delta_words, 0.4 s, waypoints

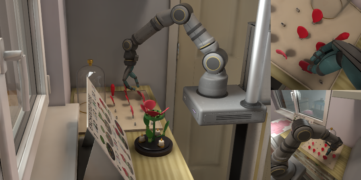R 8 636 1642, 60 79 -13, -80 59 -12, 10, tips 13 28 104, 18 50 105, 4 51 106. Base. Camera 711, 0 37 93, 100 -1 0

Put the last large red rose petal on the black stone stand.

R right 13 down 27 near 1 cw 1t500500500i500500500m500500500 B500500500
